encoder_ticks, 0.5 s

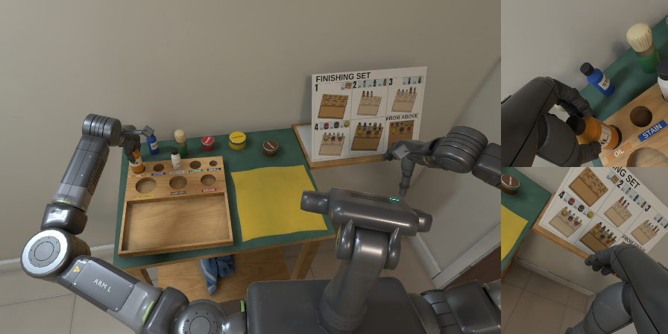R joints 6 126 33 125 105 -64 54, 422 -256 224, 0 0 -100, 100 0 0, 96, tips 15 -12 123, 21 106 124, 4 106 125, -13 107 122, -28 104 102. L joints 103 66 -78 77 80 -68 13, 614 465 104, 0 0 -100, -100 -2 0, 29, tips 15 -22 125, 24 -66 126, 6 -67 125, -11 -43 56, -22 -42 51. Torso joints 167. Base. Camera -89 177 842, 66 -7 -75, -6 -100 5
2115,3485,2422,3466,3242,1324,2659,96,15,-12,123,21,106,124,4,106,125,-13,107,122,-28,104,102,3224,2797,1160,2925,2955,1278,2196,29,15,-22,125,24,-66,126,6,-67,125,-11,-43,56,-22,-42,51,167,0,0,2048

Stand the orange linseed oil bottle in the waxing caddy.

2115,3485,2422,3466,3242,1324,2659,96,15,-12,123,21,106,124,4,106,125,-13,107,122,-28,104,102,3221,2796,1160,2928,2954,1281,2201,14,17,-44,119,22,-55,123,6,-57,122,-11,-44,55,-22,-42,51,167,0,0,2048
